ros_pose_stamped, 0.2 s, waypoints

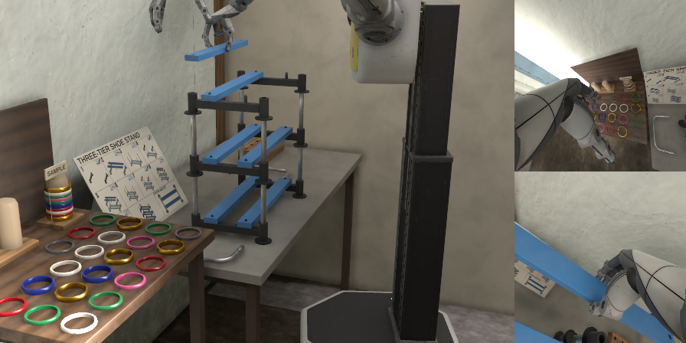R 565 -182 529, 1 -1 -100, 96 -27 1, 39, tips 14 20 134, 26 76 135, 7 76 135, -11 46 60. L 573 434 667, -14 -5 -99, -94 -31 15, 104, tips 9 10 133, 25 -112 135, 6 -113 135, -11 -113 131. Base. Camera 293 2029 809, 6 -95 -31, -100 -6 0
right_pose: {position: {x: 0.5648, y: -0.1824, z: 0.5294}, orientation: {x: 0.798, y: 0.602, z: 0.003, w: 0.006}}
right_gripper: {position: 0.0393}
right_thumb: {thumb_x: 0.0136, thumb_y: 0.0204, thumb_z: 0.1339}
right_index: {index_x: 0.0261, index_y: 0.0756, index_z: 0.1354}
right_middle: {middle_x: 0.0066, middle_y: 0.0761, middle_z: 0.1349}
right_ring: {ring_x: -0.0107, ring_y: 0.0462, ring_z: 0.0602}
left_pose: {position: {x: 0.5726, y: 0.4345, z: 0.6673}, orientation: {x: 0.807, y: -0.586, z: -0.043, w: 0.059}}
left_gripper: {position: 0.1037}
left_thumb: {thumb_x: 0.0088, thumb_y: 0.0099, thumb_z: 0.1331}
left_index: {index_x: 0.0249, index_y: -0.1124, index_z: 0.1349}
left_middle: {middle_x: 0.0065, middle_y: -0.1126, middle_z: 0.1353}
left_ring: {ring_x: -0.0114, ring_y: -0.1133, ring_z: 0.1313}
base: {forward: 0.0000, left: 0.0000, turn_left: 0.000}

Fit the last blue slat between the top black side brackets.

right_pose: {position: {x: 0.5291, y: -0.1415, z: 0.5358}, orientation: {x: 0.796, y: 0.606, z: -0.002, w: 0.003}}
right_gripper: {position: 0.0247}
right_thumb: {thumb_x: 0.0126, thumb_y: 0.0473, thumb_z: 0.1269}
right_index: {index_x: 0.0244, index_y: 0.0619, index_z: 0.1318}
right_middle: {middle_x: 0.0066, middle_y: 0.0649, middle_z: 0.1316}
right_ring: {ring_x: -0.0106, ring_y: 0.0454, ring_z: 0.0608}
left_pose: {position: {x: 0.5721, y: 0.4347, z: 0.6675}, orientation: {x: 0.807, y: -0.586, z: -0.042, w: 0.059}}
